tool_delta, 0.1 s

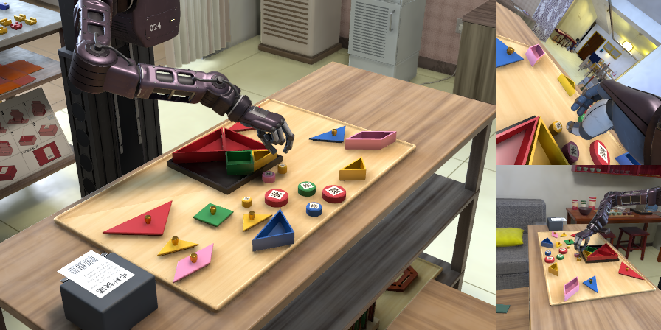R 63 766 1383, 31 95 -8, 91 -32 -25, 17, tips 12 25 104, 20 54 105, 5 54 105, -8 34 55, -18 33 50. Base. Camera 838, -1 51 86, 100 1 0

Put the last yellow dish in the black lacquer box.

R513562521502492522500t500499500i500500500m500501500r500500501l501500499 B500500500
